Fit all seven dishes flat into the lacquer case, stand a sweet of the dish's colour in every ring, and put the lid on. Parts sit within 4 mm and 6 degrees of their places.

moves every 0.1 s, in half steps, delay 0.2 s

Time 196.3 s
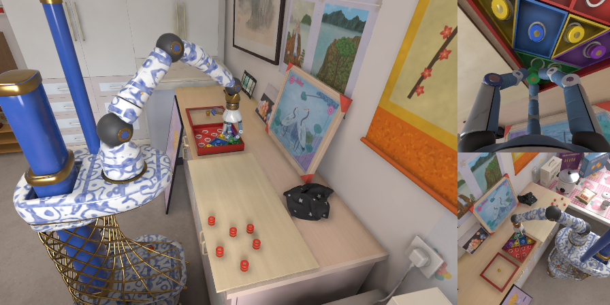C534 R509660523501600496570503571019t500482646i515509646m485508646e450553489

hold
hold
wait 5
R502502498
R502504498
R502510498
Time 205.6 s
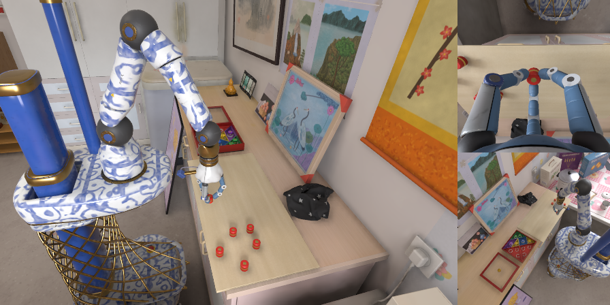C534 R488657421500600500525500597019t500482646i515509646m484509646e441529437

R474500632
R476500631
R475498634502500502500
R475498634
R477500633
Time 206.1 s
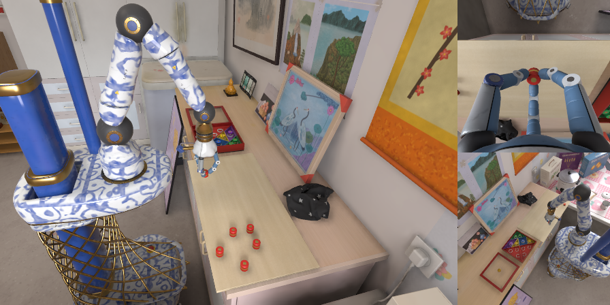C534 R482657457499600499525501597019t500482646i515509646m484509646e436528449

R477500633502500502500e501512555
R477500633e499516559
R475500636502500502500
R475500634
R477500633502500502500
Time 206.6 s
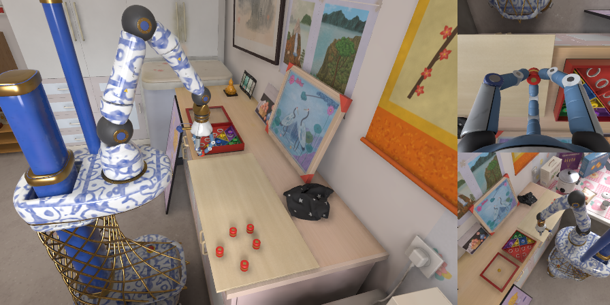C534 R475657492499600498525502597019t500482646i515509646m484509646e436531464

R477502635
R475506636502500502500
R477506625
R480508615
R486508587
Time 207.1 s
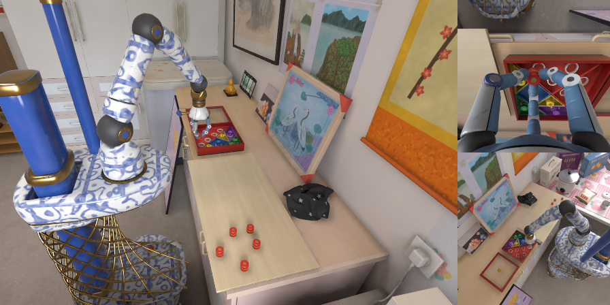C534 R469657528498600498525502597019t500482646i515509646m484509646e436540482

R492508554
R498504527502500502500
R500502510
hold
hold
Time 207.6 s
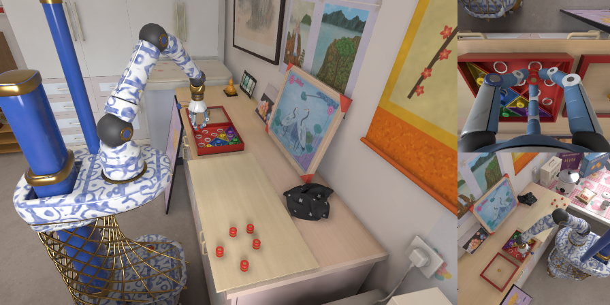C534 R466659544497600498525502597019t500482646i515509646m484509646e437546489

R500498500502500500500
hold
hold
hold
hold
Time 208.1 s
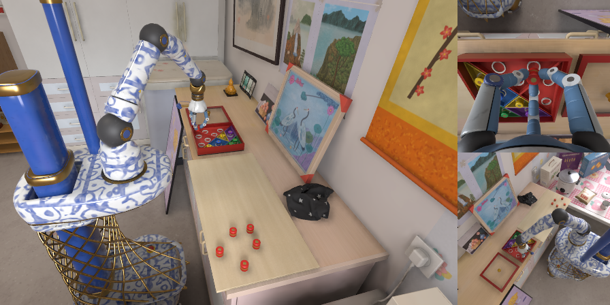C534 R466659544497600500525501597019t500482646i515509646m484509646e437545489

hold
R504502499
R506506501
R507514503
R507522503
R504526501
R502528500
R500528498
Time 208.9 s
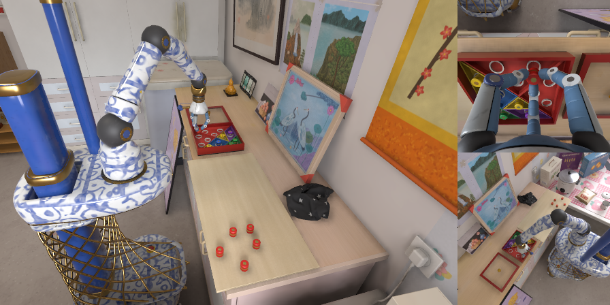C534 R467663545497600499525501597019t500482646i515509646m484509646e439548491

R500524498
R500518500
R500510500
hold
hold
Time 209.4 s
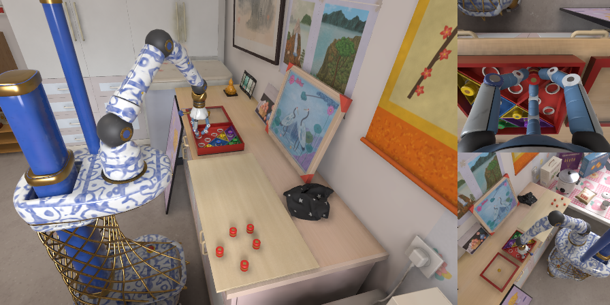C534 R467669545497600499525501597019t500482646i515509646m484509646e440551493

hold
Rt500505498i494496497m506497497
Rt500499500i499500500m501500500
Ri501500500m499500500
Rt500498500i501501500m499501500
Rt500498500i502501500m498501500
Rt500498500i502501500m498501500
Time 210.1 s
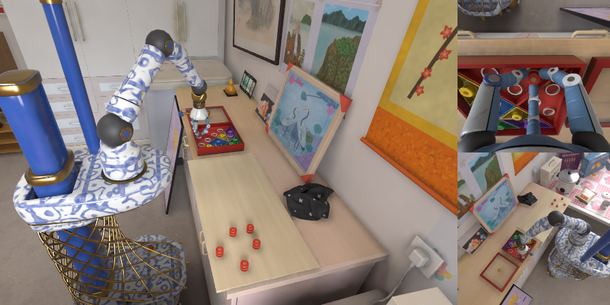C534 R467669545497600500525501597023t500480646i517510647m483510646e440551493

Rt500498500
Rt500498500i502501500m498501500
Ri502501500m499501500
hold
R500494500
R500484500i502501500
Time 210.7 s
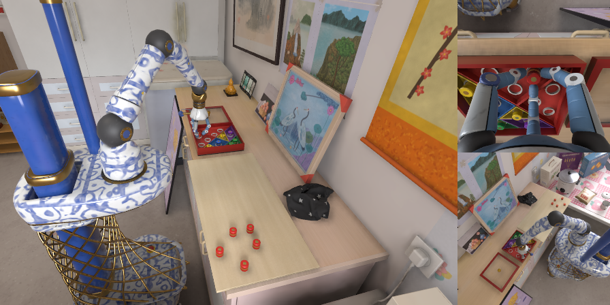C534 R467669545497600500525501597029t500477646i519511646m480511646e440551493

R500470500
R500456500m499500500e484480486
R503458491t500499500
R509476478
R519492454
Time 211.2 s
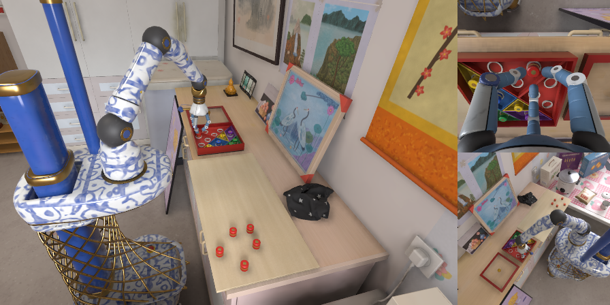C534 R468661544497600500525501597031t500477646i521512646m480511646e438546490

R530498422
R540498396
R548500381500500498500
R549500377
R549498375
